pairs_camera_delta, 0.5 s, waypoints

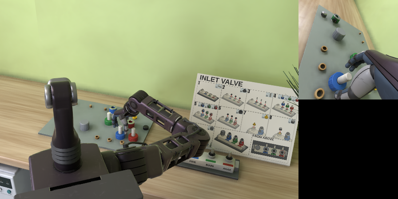R -119 120 1403, -5 86 51, -66 -41 63, 53, tips 13 7 105, 20 72 105, 6 72 105, -8 34 55, -18 33 50. Base. Camera 877, 5 -86 -51

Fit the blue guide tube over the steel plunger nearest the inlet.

position x=-1 y=+24 z=+14 rotation rx=+0.1 ry=+0.0 rz=+0.1 grip=+1 thumb thumb_x=+0 thumb_y=-1 thumb_z=-1 index index_x=+1 index_y=+0 index_z=-1 middle middle_x=+0 middle_y=+1 middle_z=-1 ring ring_x=+0 ring_y=+0 ring_z=+0 little little_x=+1 little_y=+0 little_z=-1 | base forward=+0 left=+0 turn_left=+0.0
